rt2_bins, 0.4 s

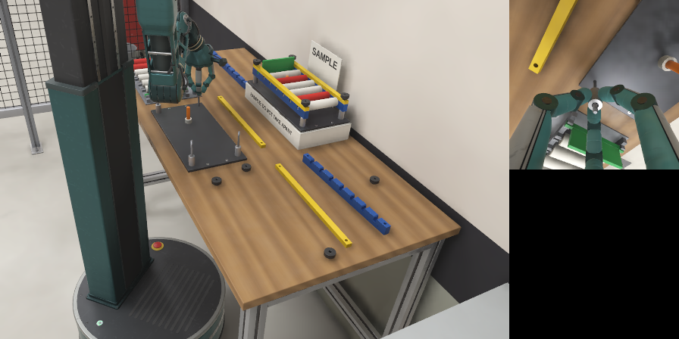R 20 368 68, 0 0 -100, -63 -78 0, 12, tips 0 -12 152, 13 7 152, -13 8 152. Base. Camera 623 -951 756, -23 79 -57, 94 32 7

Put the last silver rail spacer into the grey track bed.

0 128 129 105 128 128 128 255 128 125 130 131 130 130 125 129 130 128 128 128
